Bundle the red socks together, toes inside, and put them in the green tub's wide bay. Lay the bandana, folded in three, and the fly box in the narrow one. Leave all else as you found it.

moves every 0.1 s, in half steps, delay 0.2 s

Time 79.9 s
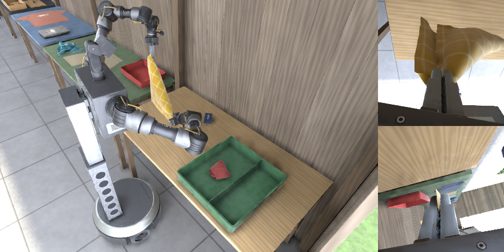C542 R470767570443556560425495433002e510716466 L440687641495598479554485417003e378619654

R512466470488504490500 L472538513494460506500
R512462470488504490500 L474540512496460507500
R512462470488502490500 L473540509497460505500
R513462473488502490500 L473540509497460505500
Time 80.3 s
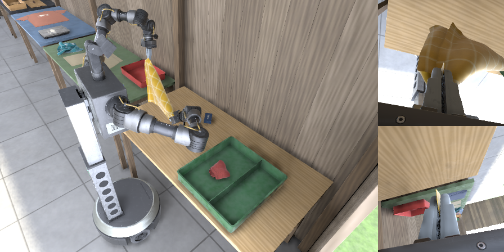C542 R473761563449565556423495436002e511707462 L434695644497597474575485436003e371627665

R513462473488504490500 L473542509494460506500e459538538
R511462472488504490500 L472542510494460506500
R511462472486504489500 L473542509496460507500
R510462473486502489500 L474540507497460505500
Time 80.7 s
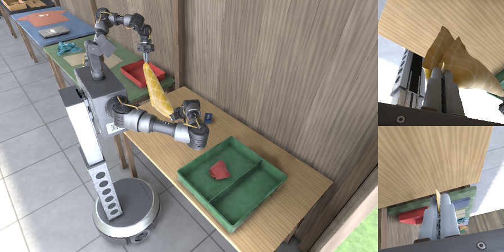C542 R476753557456574551421496439002e511698459 L428705646502596471592487463003e362637675

R510464478488502490500 L478538505497460505500
R507466481488504490500 L480536501495460504500
R505466482489504488500 L479536499494460506500
R501466484489504488500 L482536495496460507500
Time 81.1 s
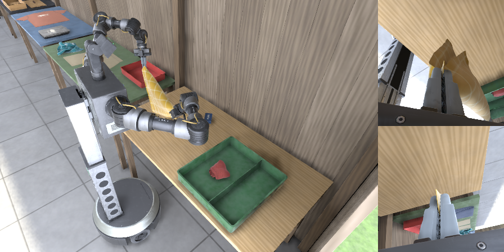C542 R478747552462581546420496440002e511692459 L424712647506595470598489486003e357643680

R500468486488504490500 L483534494496462507500
R500468486488504490500 L483534494497462505500
R501468487488502490500 L482536495497460505500
R501468487486504489500 L483536494494460506500
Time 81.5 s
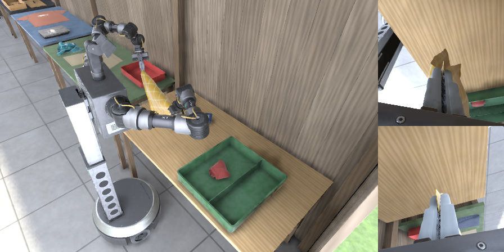C542 R478741549470587540418498443002e512684461 L420720646510594469599494514003e352650684

R500468486486504489500 L483536494494460506500
R500468486488504490500e494444517 L482536495496460507500
R501470487488502490500e491436513 L484532495497462505500
R501480491e492454509 L491520496498474503500
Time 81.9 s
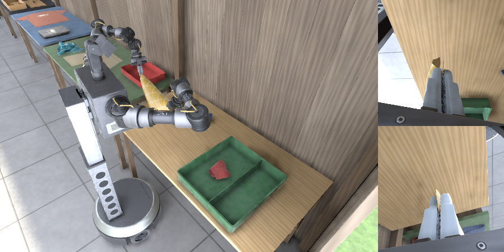C542 R478734546479592532416499446002e512674466 L416729645516594470590499544003e346658687

R499490494497502498500e496482502
hold
hold
R503498499
